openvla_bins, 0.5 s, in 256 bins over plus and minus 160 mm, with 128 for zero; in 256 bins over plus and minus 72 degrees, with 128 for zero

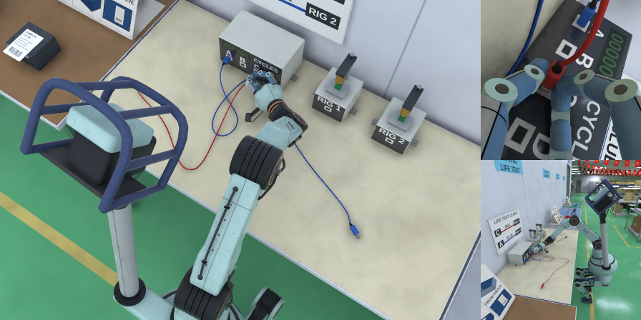R 43 -266 1597, -42 -68 60, -6 -64 -77, 6, tips 0 -20 154, 3 3 141, -8 5 146. Base. Camera 1355, -2 -45 -89

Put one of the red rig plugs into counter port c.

130 125 129 126 129 130 0 128 128 128 128 128 128 128 128 128 128 128 128
